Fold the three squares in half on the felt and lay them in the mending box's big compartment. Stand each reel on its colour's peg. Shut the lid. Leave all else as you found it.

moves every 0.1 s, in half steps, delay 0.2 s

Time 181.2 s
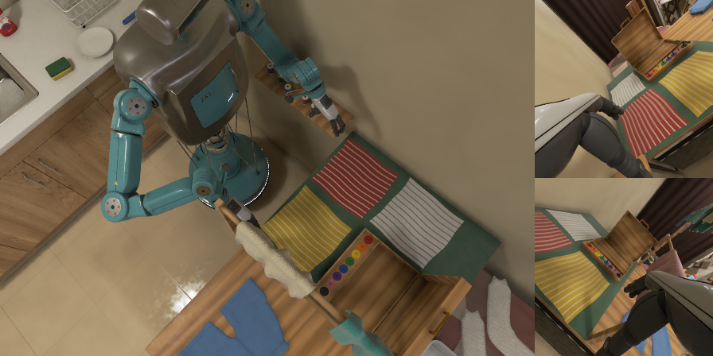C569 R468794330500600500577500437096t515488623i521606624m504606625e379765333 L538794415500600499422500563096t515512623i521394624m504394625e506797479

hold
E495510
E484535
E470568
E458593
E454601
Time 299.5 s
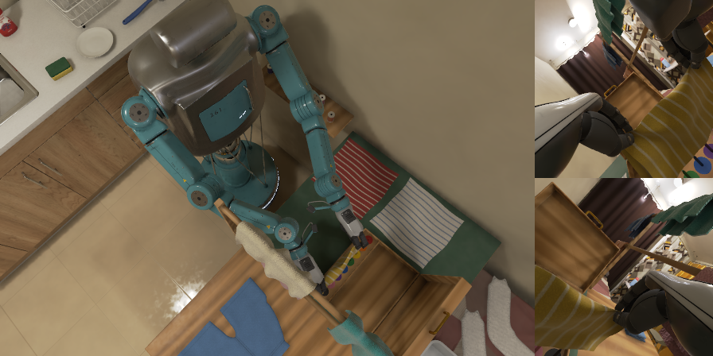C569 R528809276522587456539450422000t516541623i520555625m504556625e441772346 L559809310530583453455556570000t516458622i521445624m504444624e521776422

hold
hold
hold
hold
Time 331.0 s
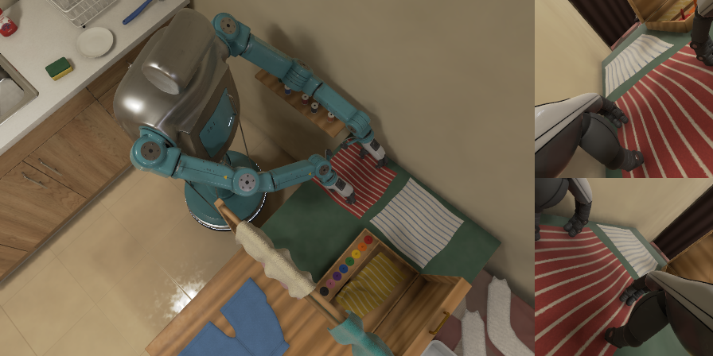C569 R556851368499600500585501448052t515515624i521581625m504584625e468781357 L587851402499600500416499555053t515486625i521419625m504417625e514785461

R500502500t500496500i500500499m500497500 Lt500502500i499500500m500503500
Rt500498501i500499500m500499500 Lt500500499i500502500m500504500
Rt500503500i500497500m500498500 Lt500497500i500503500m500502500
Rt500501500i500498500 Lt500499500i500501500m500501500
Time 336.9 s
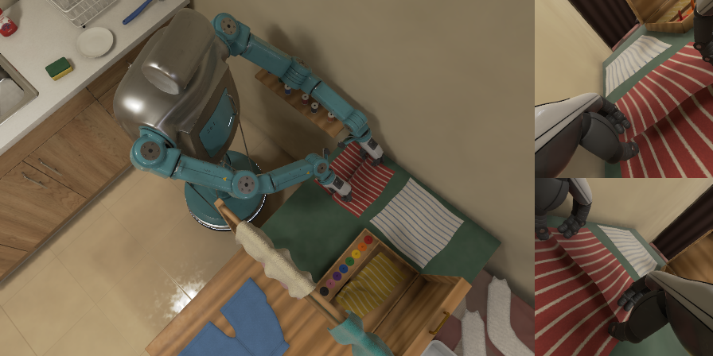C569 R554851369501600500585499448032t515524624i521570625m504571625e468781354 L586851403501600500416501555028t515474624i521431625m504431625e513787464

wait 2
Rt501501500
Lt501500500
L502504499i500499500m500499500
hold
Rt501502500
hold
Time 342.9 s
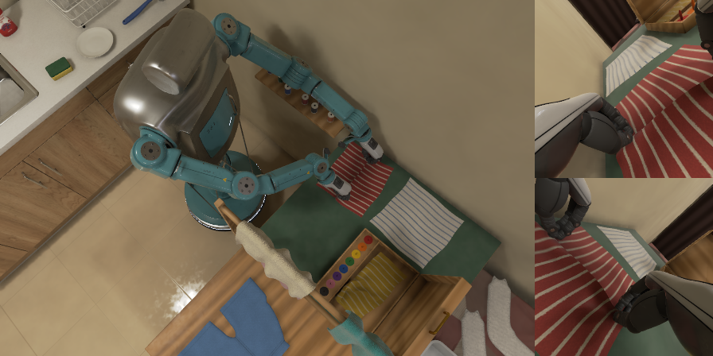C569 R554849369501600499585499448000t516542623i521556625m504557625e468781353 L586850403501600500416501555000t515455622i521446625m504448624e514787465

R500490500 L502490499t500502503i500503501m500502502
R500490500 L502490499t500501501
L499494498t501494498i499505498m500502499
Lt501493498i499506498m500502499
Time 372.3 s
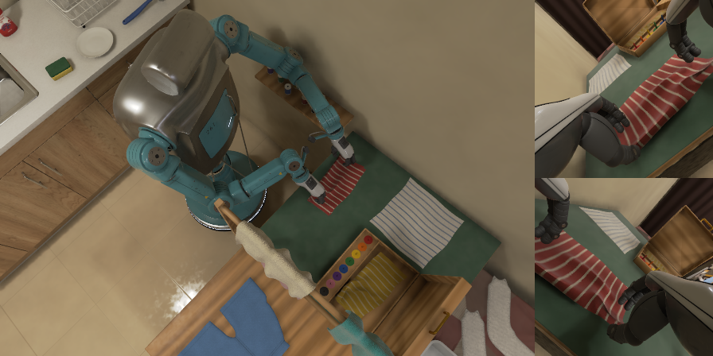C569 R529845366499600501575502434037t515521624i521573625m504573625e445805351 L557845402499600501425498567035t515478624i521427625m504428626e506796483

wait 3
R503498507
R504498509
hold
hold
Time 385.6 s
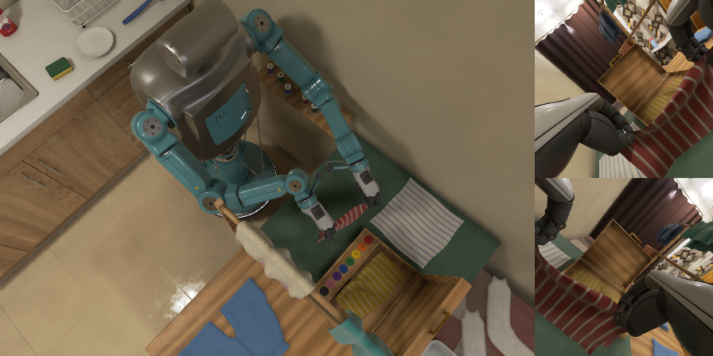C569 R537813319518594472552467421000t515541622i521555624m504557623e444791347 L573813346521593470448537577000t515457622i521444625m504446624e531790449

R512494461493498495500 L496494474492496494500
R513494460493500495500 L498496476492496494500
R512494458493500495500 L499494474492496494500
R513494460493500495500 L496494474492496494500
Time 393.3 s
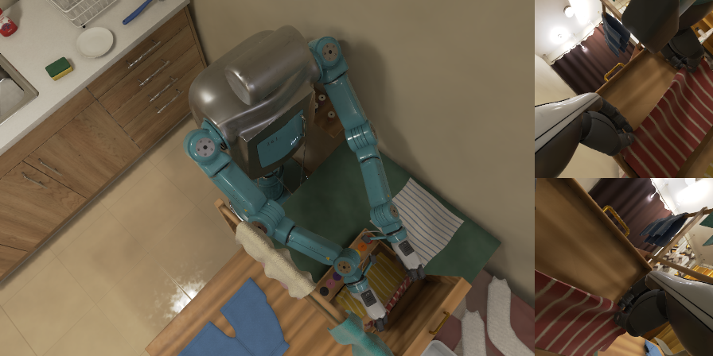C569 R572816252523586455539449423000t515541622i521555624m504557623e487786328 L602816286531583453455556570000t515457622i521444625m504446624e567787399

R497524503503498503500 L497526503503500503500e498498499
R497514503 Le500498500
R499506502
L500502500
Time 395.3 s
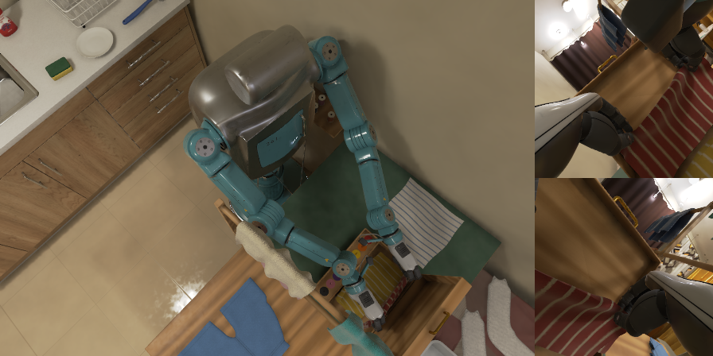C569 R572820252523587456540450423000t515541622i521555624m504557623e488787330 L601820287530584454454555570000t515457622i521444625m504446624e567787398

hold
hold
hold
R496510502502502501500 L497510503502500501500
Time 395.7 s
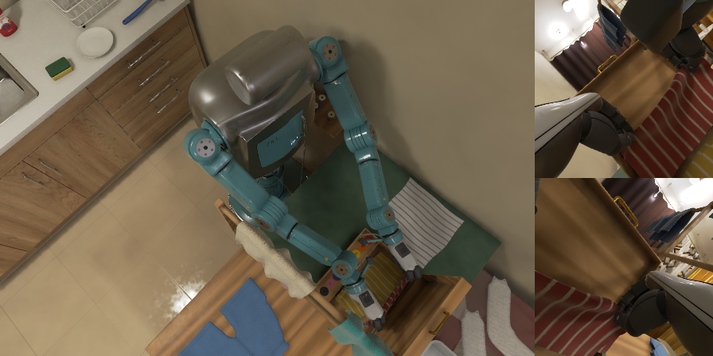C569 R572820253523587456540450423000t515541622i521555624m504557623e490787332 L601820287530584454454555570000t515457622i521444625m504446624e567787398

R492520506504502501500 L493520508504500501500e503502503
R492526509507500504500e490508496 L489526509507500504500e507500504
R489524509510500506500e488502489 L489524509509500505500e506498502
R486524509513500506500e488502487 L488522508508500507500e502500501
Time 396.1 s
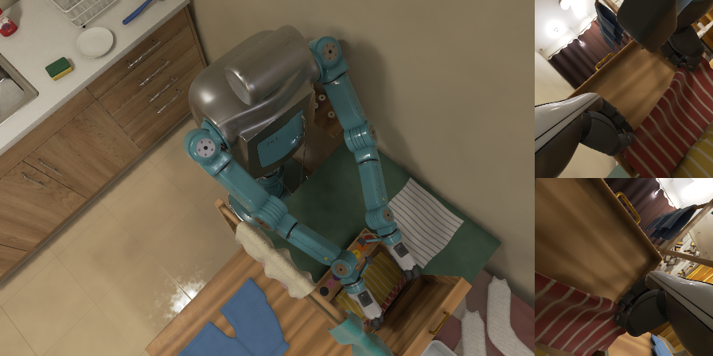C569 R571824254522588458541453422000t515541622i521555624m504557623e489788332 L600824288529585457453552571000t515457622i521444625m504446624e567787399

R487522512513500506500e486502488 L488522511509500508500
R483524514515500507500e485506490 L485524514510500506500
R484522515515500507500e487508494 L485524514510500506500
R483522514515500507500e489508498 L484522515510500506500
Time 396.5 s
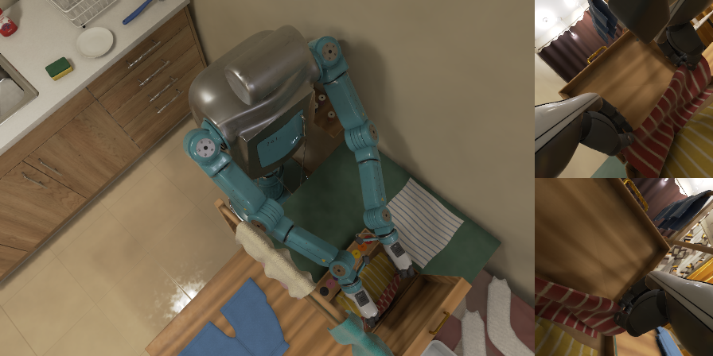C569 R567830257516593468543464417000t515541622i521555624m504557623e486789330 L597830291524590464450544575000t515457622i521444625m504446624e568788399

R484522515513498506500e492508501 L484522515510500506500
R483520517513500506500 L484522515509500505500
R483520514513500506500 L484520512508500507500
R491512508509500505500 L491512508
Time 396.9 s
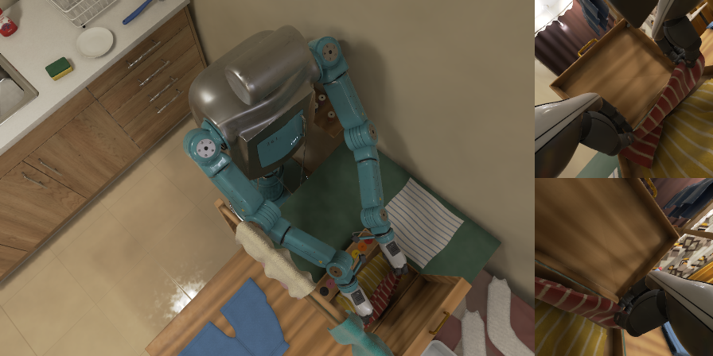C569 R564834260513596476544473414000t515541622i521555624m504557623e484791330 L593834294521593469449537577000t515457622i521444625m504446624e567790401

R496504502
hold
hold
hold
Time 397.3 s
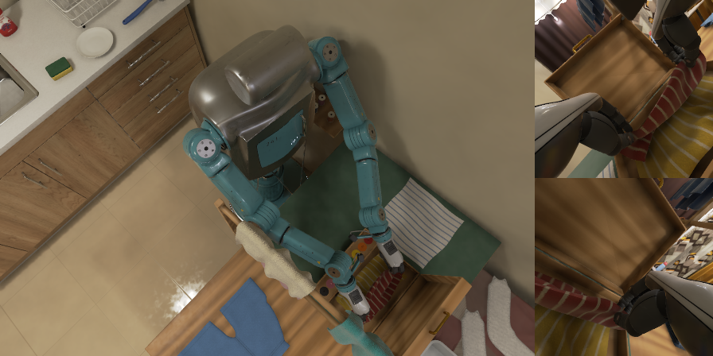C569 R562836262510597480545478414000t515541622i521555624m504557623e483792330 L592836295519594471448535578000t515457622i521444625m504446624e567790401

R509484492493500496500 L509482492497500497500
R517468483487500494500 L517466483492500493500
R521464482485500493500 L520460480490500494500
R520466483485500493500 L517462483490500494500
R519468485484500491500 L516462485490500494500
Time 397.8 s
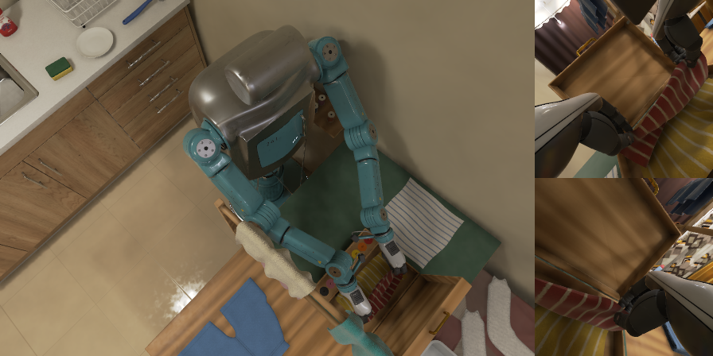C569 R565830259514595473544470415000t515541622i521555624m504557623e485790329 L595830292522592467449540576000t515457622i521444625m504446624e568788400

R517468486484500491500 L515464486490500494500
R515472486487500494500 L515466486491500492500
R515474486490500494500e502484486 L513468488491500492500
R515474486490500494500 L512470489491500495500
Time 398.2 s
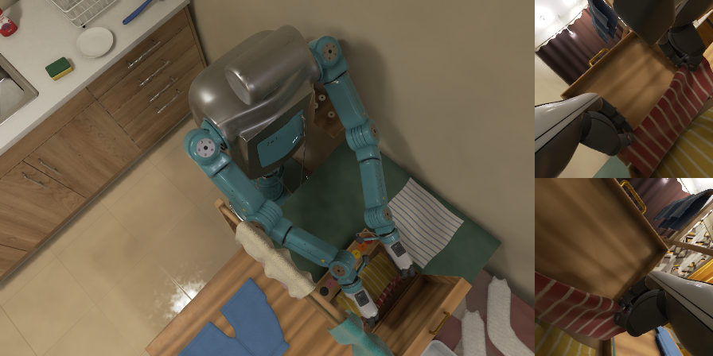C569 R569824255519591464542459419000t515541622i521555624m504557623e486788329 L598823289526588461451547574000t515457622i521444625m504446624e569786399

R515476486491500495500 L511472491493500496500
R515478489491500495500 L509472492491500495500
R511478491491500495500 L509474492492500493500
R507488495494500498500
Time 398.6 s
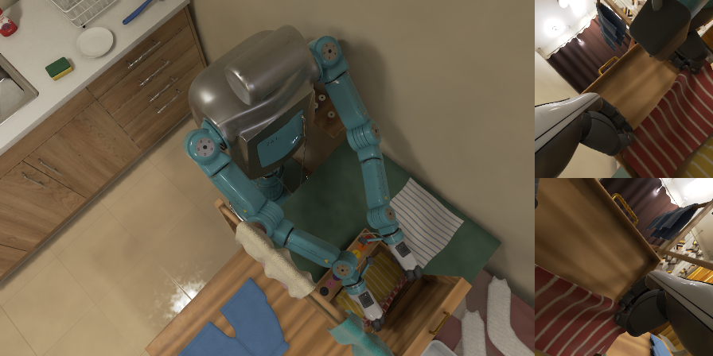C569 R572818252523587457540451423000t515541622i521555624m504557623e488784327 L601816286530584455453554570000t515457622i521444625m504446624e569785398

L501494498
R500500500 L500500500
hold
hold
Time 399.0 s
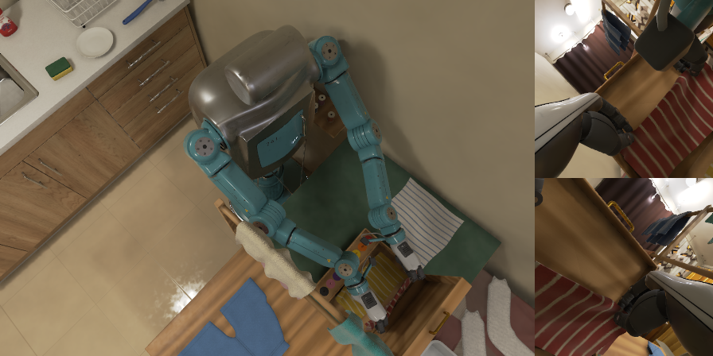C569 R573816251524586454540449424000t515541622i521555624m504557623e488784327 L602814286531583454454556569000t515457622i521444625m504446624e570785398

hold
hold
hold
R500508500 L501508498
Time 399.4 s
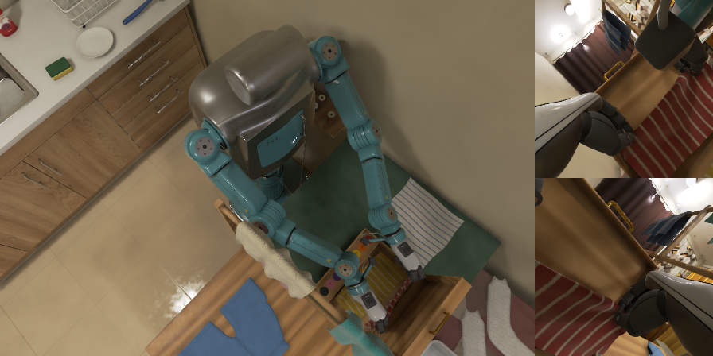C569 R573816251524586454539449424000t515541622i521555624m504557623e488784327 L602814286531583454454556569000t515457622i521444625m504446624e570785398

R500514500 L503514500
R501518498e500496494 L503516500
R500516500e497496492 L502518501
R495516503503500503500e493502496 L495518503502500501500
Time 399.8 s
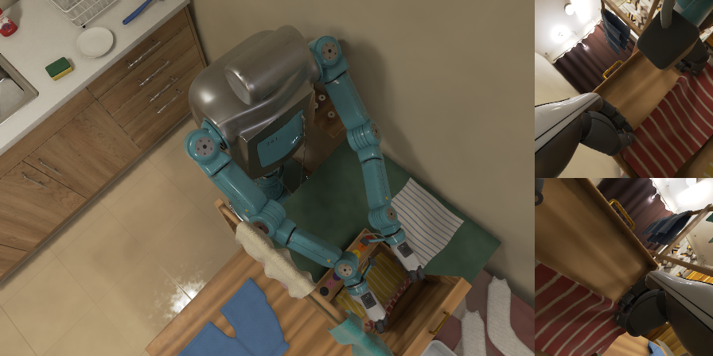C569 R573818251524586454539449424000t515541622i521555624m504557623e488784327 L602816286531583454454556569000t515457622i521444625m504446624e569785398

R489514509507500504500e489510501 L489516509505500504500
R484516515507500504500e480520501 L484516515506500505500
R480514517507500504500 L483514517505500504500
R487508512 L488510511
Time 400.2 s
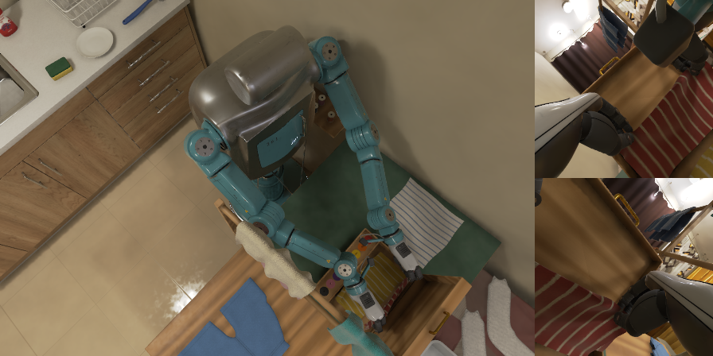C569 R572822252522588457540452422000t515541622i521555624m504557623e486786326 L601819287530584455453554570000t515457622i521444625m504446624e569787399

R495502503
hold
L500500500
hold
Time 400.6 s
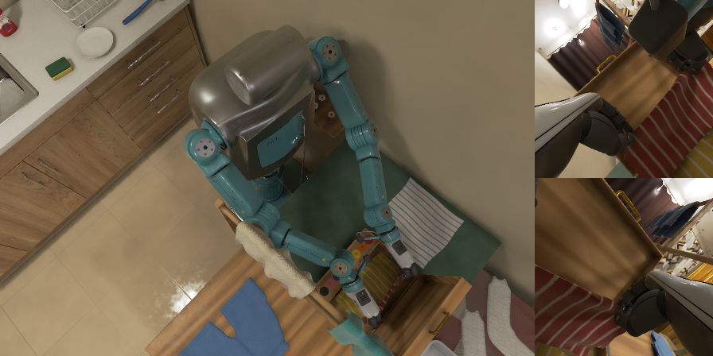C569 R569823255521589459541454421000t515541622i521555624m504557623e484788326 L599821289529585457453552571000t515457622i521444625m504446624e569789400

hold
Re508504512
Re513508522
Re513508522
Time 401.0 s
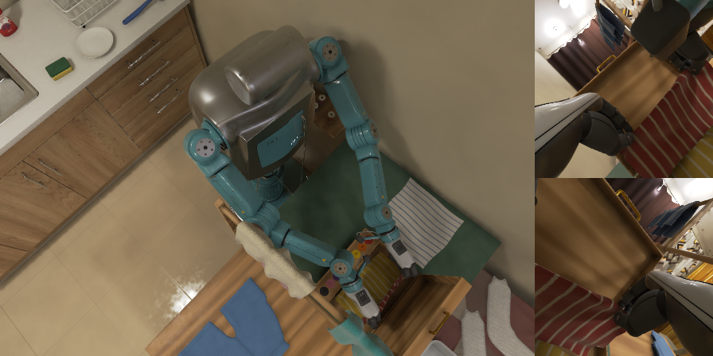C569 R569823254521589459541454421000t515541622i521555624m504557623e484788327 L599821289529585457453552571000t515457622i521444625m504446624e569788400

hold
hold
hold
R489506509507500504500 L489506509506500502500
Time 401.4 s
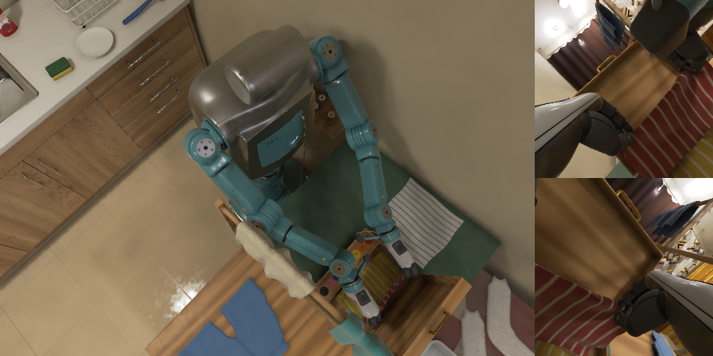C569 R569823255521589459541454421000t515541622i521555624m504557623e486789330 L599821289529585457453552571000t515457622i521444625m504446624e569788400

R479512518515500507500e480514493 L479512518510500506500
R473514522516500509500 L475516523512500508500e511508515
R475516523516500509500 L476516521512500508500
R479516521516500509500 L480516520512500508500
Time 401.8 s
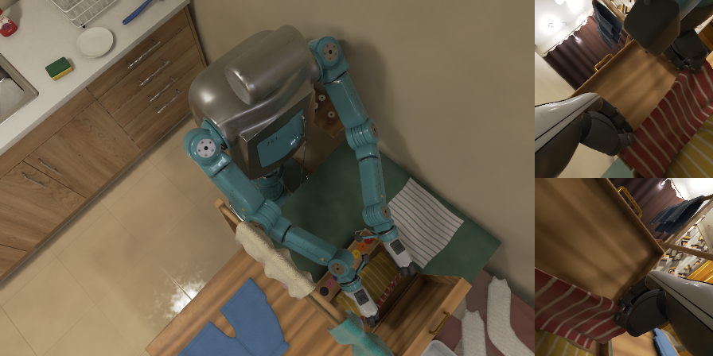C569 R566825257518592465542461418000t515541622i521555624m504557623e482792329 L596823292526588461451547573000t515457622i521444625m504446624e570790402

R479518518515500507500 L480518517512500508500
R480518514513500506500 L483520514512500508500
R483518514512500508500 L485520514511500509500
R484520515512500508500 L485520514509500508500
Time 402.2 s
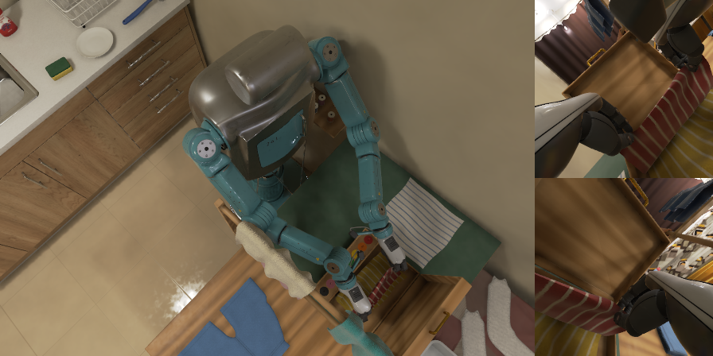C569 R561829263512597477544474414000t515541622i521555624m504557623e480794330 L591827297521593470449537577000t515457622i521444625m504446624e570791404

R485518514512500505500 L488520514510500506500
R491512508507500504500 L492512506
R496504502
L500500500
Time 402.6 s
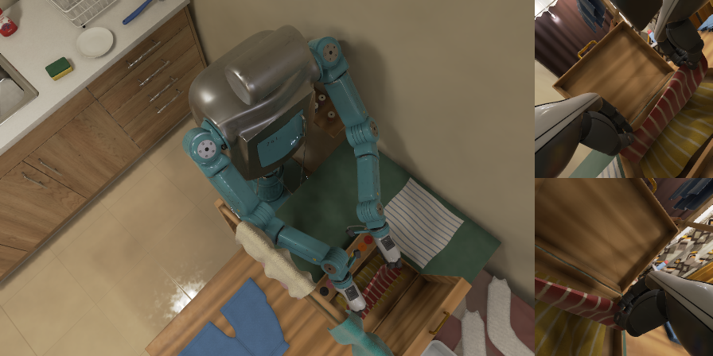C569 R558833265508598484545482413000t515541622i521555624m504557623e479795330 L588831299517596476447530580000t515457622i521444625m504446624e569792404

hold
hold
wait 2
Re511504515
Re520508528
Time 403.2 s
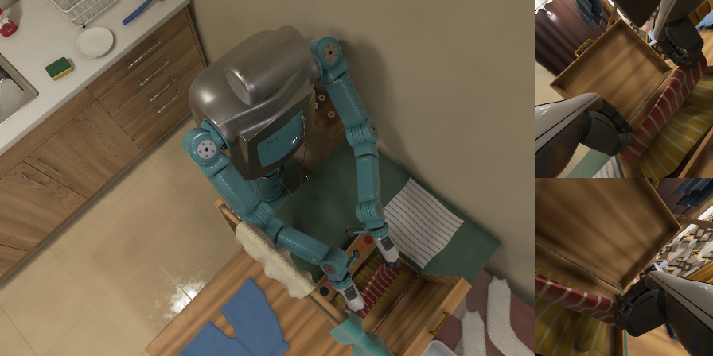C569 R558833265508598484546482413000t515541622i521555624m504557623e479795330 L588831299517596476447529580000t515457622i521444625m504446624e569792404

Re522508533
Re519504527
hold
hold
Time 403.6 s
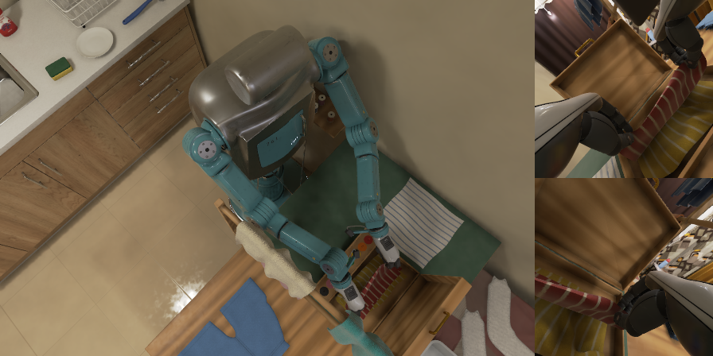C569 R558833266508598484546483413000t515541622i521555624m504557623e483797336 L588831299516596476447529580000t515457622i521444625m504446624e569792404

hold
hold
R491508508504500501500 L492510506503500503500
R484518515507500504500e481510494 L485520514506500505500
R481522515509500505500e476508485 L481524515508500507500
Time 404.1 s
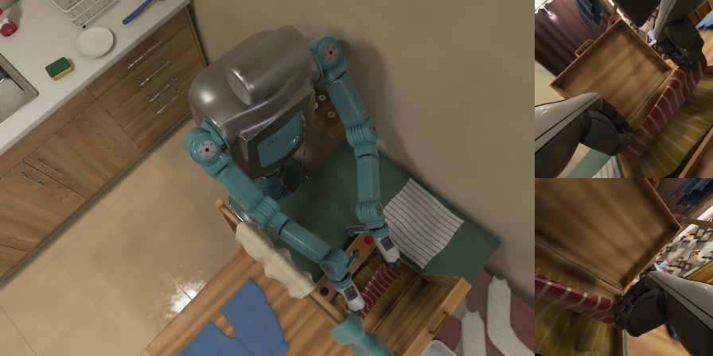C569 R556834267507599486546484412000t515541622i521555624m504557623e483797337 L587833300515596477447528580000t515457622i521444625m504446624e569792404

R483522514510500506500e479504484 L484526515509500505500
R487522512512500505500e486502488 L488526511509500505500
R489522509510500504500e491500489 L491526508509500505500
R491522508507500504500e492498491 L492526506506500505500
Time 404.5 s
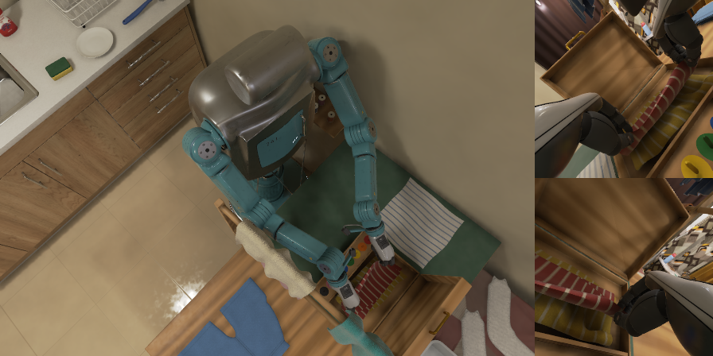C569 R553839270503600493546493412000t515541622i521555624m504557623e479798334 L584838303511598483446521581000t515457622i521444625m504446624e568794405

R492522506506500502500e494498492 L493526505505500504500
R496524505506500502500e497500495 L496528505506500502500
R496522502e501500498 L497526503507500504500
R499514502502500501500e502500501 L500516500
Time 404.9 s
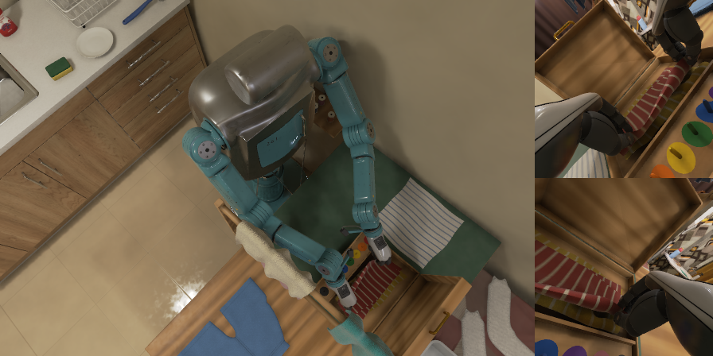C569 R552844271501600498546497411000t515541622i521555624m504557623e477798333 L582844305509599487445515582000t515457622i521444625m504446624e567794404

L500504500
hold
hold
hold
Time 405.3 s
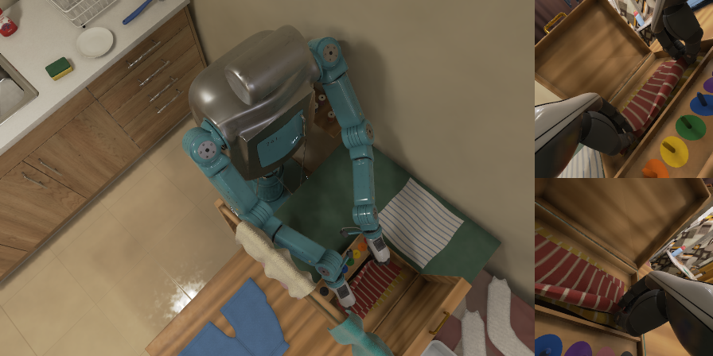C569 R551845272501600498546498411000t515541622i521555624m504557623e478798333 L582845305508599489445514582000t515457622i521444625m504446624e566794403

Ri500494498 Lt501492497i500508497
R500498500t501507498i500495498m500499500 Lt501498500i500504499m500498501
R499496502t501503499i500498499m500501500 L500498500t500507501i500497500m500494501
R499494502t500496501i500503500m500504501 L500496500t500509502i500496501
R498494499t500486503i500511502m500510502 L500496500t500515502i500490501m500491501
R498494499t500489503i500508502m500505502 L500494500t500507501i500496501m500497501
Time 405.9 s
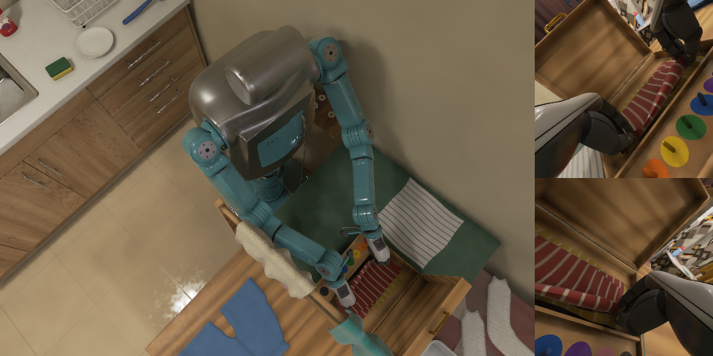C569 R551845272501600498546498411001t515541622i521556624m504558624e477798333 L582845305508599489445514582005t515462623i521442625m504441624e566794404

R501492498502500501500t500488502i500510501m500507501 L500492500502500501500t500508500i500494500m500493500
R501490498504500501500t500497500i500502500m500501500 L500490500503500503500t500502500i500499500m500498500
R504486498506500502500t500493500i500506500m500506500 L501486498503500503500t500507500i500494500m500494500
R503486497505500504500i500505500m500505500 L501484496503500503500i500496500
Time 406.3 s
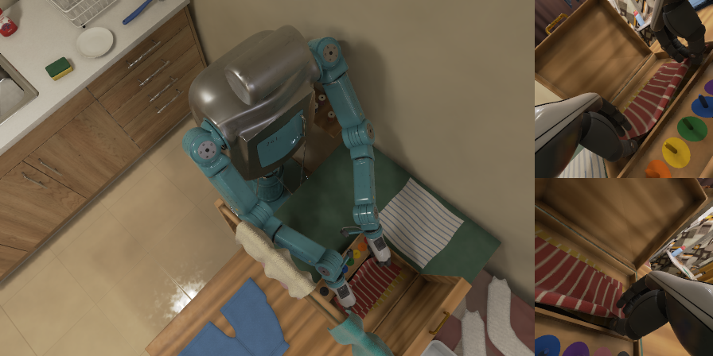C569 R551843271501600499546499411024t515528625i521566625m504566625e478798332 L582843305507599490445513583021t515471624i521435626m504435625e567793403

R507482492505500504500 L505482494503500503500
R511480491506500502500 L507482492t500501500
R513478488506500502500 L511478491502500501500
R515480486506500502500 L512480489
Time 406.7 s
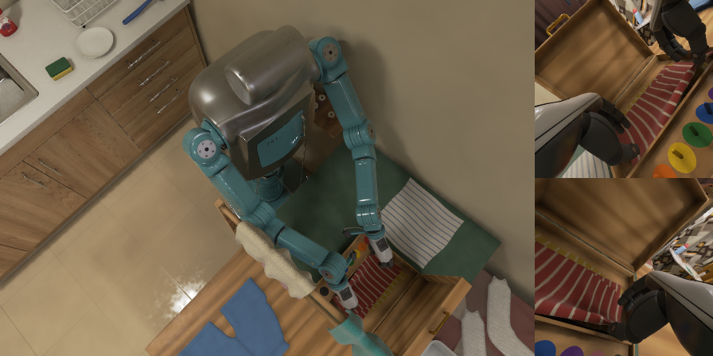C569 R553839270498600503546504411033t515523625i521571625m504571626e481793330 L583840304505599491445510583030t515476624i521431626m504431625e567791401

R511486491 L509488492503500500500
hold
hold
hold
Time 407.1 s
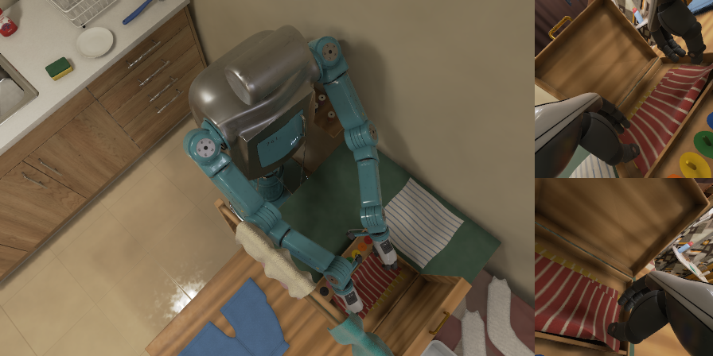C569 R555836268497600506546507411034t515523625i521571625m504571626e484789328 L585837302505600493445509583030t515476624i521431626m504431625e567788399

L500500500
hold
R498502499
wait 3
R509508487490500496500t500502500i500498500m500498500
